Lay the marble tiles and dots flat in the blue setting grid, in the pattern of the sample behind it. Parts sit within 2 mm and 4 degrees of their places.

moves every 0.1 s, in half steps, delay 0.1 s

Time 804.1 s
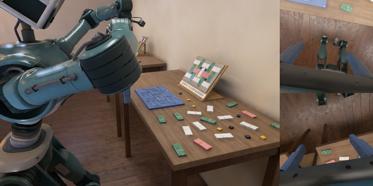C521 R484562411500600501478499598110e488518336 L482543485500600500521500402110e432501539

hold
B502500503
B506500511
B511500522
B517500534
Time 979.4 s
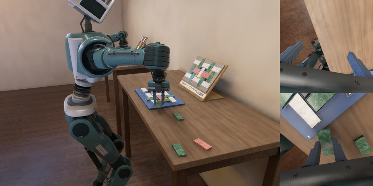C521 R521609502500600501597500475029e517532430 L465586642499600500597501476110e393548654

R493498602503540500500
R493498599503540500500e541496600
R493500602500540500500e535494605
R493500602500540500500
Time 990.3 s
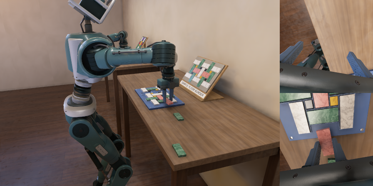C521 R533609512501600501593499537029e523533440 L465586642499600500597501476110e393548654

R469500606501506501500
R469500606503506500500
R469500606501506499500e520500604
R469500606500506500500e512500608
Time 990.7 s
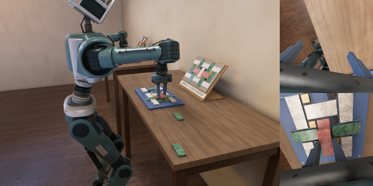C521 R527609534501600501594499533029e529533462 L465586642499600500597501476110e393548654

R470502604501506501500e504504608
R473506596501506501500
R476506584
R482506559500504500500
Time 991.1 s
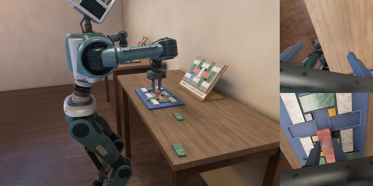C521 R521610555500600500596500529029e529535483 L465586642499600500597501476110e393548654

R490506532
R496502513501502499500
hold
hold
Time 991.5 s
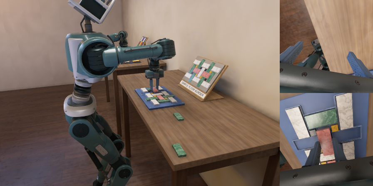C521 R520611559501600501596499527029e528536487 L465586642499600500597501476110e393548654

hold
R503508500
R503516500
R500520500
R500514500
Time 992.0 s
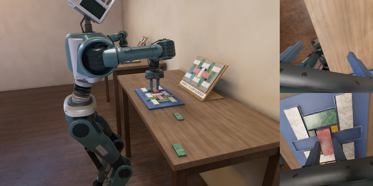C521 R520613559500600501596499527029e528537487 L465586642499600500597501476110e393548654

R500510500
R500506500
R500504500
R500502500501500501510
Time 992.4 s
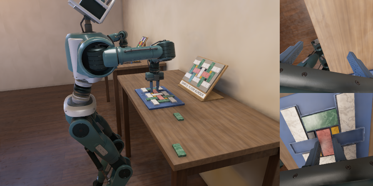C521 R520615559501600501596499528029e528538488 L465586642499600500597501476110e393548654

R500500500501500501508
R500500500500500500500
hold
hold
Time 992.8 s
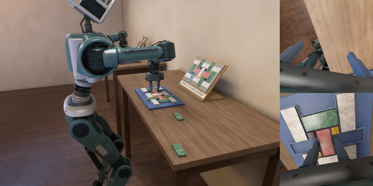C521 R520615559500600501596500528037e529538487 L465586642499600500597501476110e393548654

hold
R500490500
R501480496500500500504
R509476475
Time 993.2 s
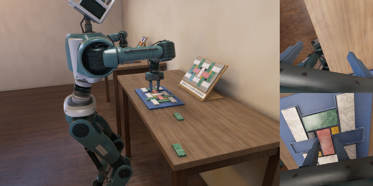C521 R520613559500600501596499528037e529537487 L465586642499600500597501476110e393548654

R516478451500502500500
R527484421
R533490402500502500500
R536494390500502500500
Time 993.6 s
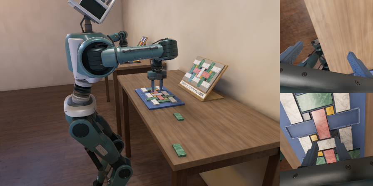C521 R525610544500600501596499526041e530534471 L465586642499600500597501476110e393548654

R536496390500502500500
R536500390499504501500e482490398
R536500393
R534500392499502499500
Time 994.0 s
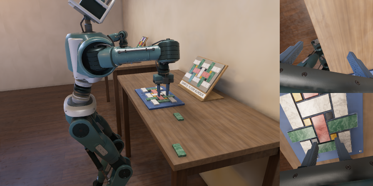C521 R532609521500600502597499524041e526533449 L465586642500600500597501476110e393548654

R536502390499502499500
R534504392
R533506393499504501500
R531510400
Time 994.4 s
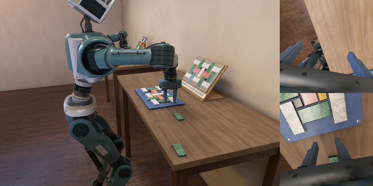C521 R539610499500600502597499523041e517534429 L465586642499600500597501476110e393548654

R530514413e461506448
R519516439497502500500
R512514466
R504508485500502500500
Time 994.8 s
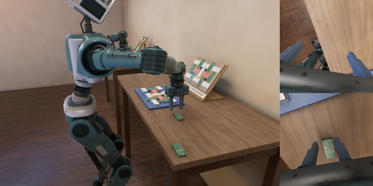C521 R544613485500600501598499521041e510536421 L465586642499600500597501476110e393548654

hold
hold
hold
hold
hold
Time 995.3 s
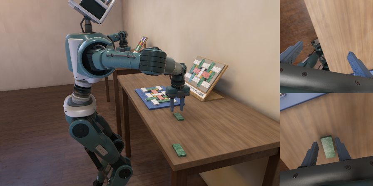C521 R544613484500600502598499521041e510536420 L465586642499600500597501476110e393548654

hold
R500500503
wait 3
R500510500
R500520500
